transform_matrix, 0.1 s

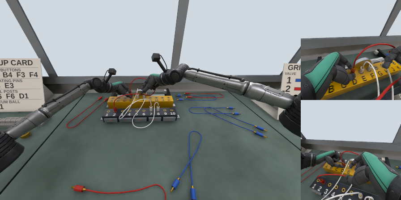R 678 13 151, 0 69 -72, 100 0 0, 14, tips 15 26 124, 15 67 126, 7 43 74, -10 40 66, -22 39 60. L 741 88 80, 3 -68 -74, -100 0 -3, 3, tips 13 -33 124, 16 -57 125, 7 -45 62, -11 -43 56, -22 -42 50. Base. Camera 192 -4 429, 81 -4 -58, -4 -100 1
right matrix: -0.002 1.000 0.003 0.678 0.724 -0.001 0.690 0.013 0.690 0.003 -0.724 0.151; gripper: 0.014; thumb: 0.015 0.026 0.124; index: 0.015 0.067 0.126; middle: 0.007 0.043 0.074; ring: -0.010 0.040 0.066; little: -0.022 0.039 0.060
left matrix: -0.024 -0.999 0.025 0.741 -0.738 0.001 -0.675 0.088 0.675 -0.035 -0.737 0.080; gripper: 0.003; thumb: 0.013 -0.033 0.124; index: 0.016 -0.057 0.125; middle: 0.007 -0.045 0.062; ring: -0.011 -0.043 0.056; little: -0.022 -0.042 0.050
base: 0.000 0.000 0.000

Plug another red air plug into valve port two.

right matrix: -0.001 1.000 0.003 0.678 0.724 -0.001 0.690 0.013 0.690 0.003 -0.724 0.150; gripper: 0.015; thumb: 0.015 0.025 0.124; middle: 0.007 0.043 0.073; ring: -0.010 0.041 0.066; little: -0.021 0.039 0.059
left matrix: -0.025 -0.999 0.026 0.741 -0.737 0.001 -0.676 0.089 0.675 -0.036 -0.737 0.081; gripper: 0.000; thumb: 0.014 -0.034 0.123; index: 0.016 -0.055 0.125; ring: -0.010 -0.043 0.056; little: -0.022 -0.042 0.051
